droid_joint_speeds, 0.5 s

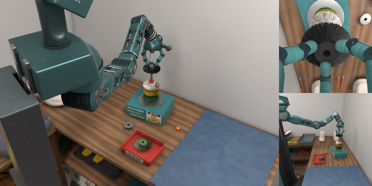R joints -36 64 57 -29 -92 -139, 605 315 1092, 0 0 -100, -97 24 0, 33, tips 0 -23 152, 22 13 152, -22 12 152. Torso joints 704. Base. Camera -193 -639 1839, 48 64 -60, 80 -60 0

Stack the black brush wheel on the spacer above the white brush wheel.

[0.00, -0.11, 0.01, 0.00, 0.10, 0.06, 0.88, 0.000, 0.000, 0.000, 0.000, 0.000, 0.000, 0.000, 0.000, 0.002, 0.000, 0.000, 0.000, 0.000]
